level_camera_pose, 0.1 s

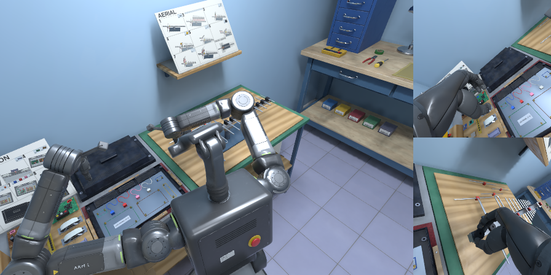R -173 779 845, 0 100 0, 21 0 98, 20, tips 16 29 124, 24 65 125, 6 64 125, -10 41 57, -22 41 52. L -457 616 545, -5 100 8, 53 10 -84, 35, tips 15 -22 124, 23 -72 125, 6 -72 125, -10 -40 66, -21 -39 60. Base. Camera 1739, -4 66 75, 100 6 0
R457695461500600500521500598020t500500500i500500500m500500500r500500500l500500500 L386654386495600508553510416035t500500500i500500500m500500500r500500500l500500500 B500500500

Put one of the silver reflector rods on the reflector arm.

R457695461500600500535500594007 L386654386495600509553510416035m500501500r499500500
